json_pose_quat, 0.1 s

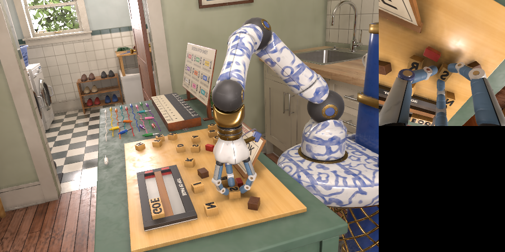R 434 193 39, 0 -5 -100, 12 99 -5, 27, tips 0 -19 145, 21 10 146, -21 9 146. Base. Camera 645 862 480, -16 -92 -35, -97 21 -11
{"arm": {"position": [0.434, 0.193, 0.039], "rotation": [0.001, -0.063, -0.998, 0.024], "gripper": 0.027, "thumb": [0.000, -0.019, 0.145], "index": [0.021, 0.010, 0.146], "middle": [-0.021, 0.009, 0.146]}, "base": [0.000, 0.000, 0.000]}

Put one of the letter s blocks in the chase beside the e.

{"arm": {"position": [0.435, 0.194, 0.044], "gripper": 0.013, "index": [0.015, 0.008, 0.144], "middle": [-0.014, 0.008, 0.144]}}
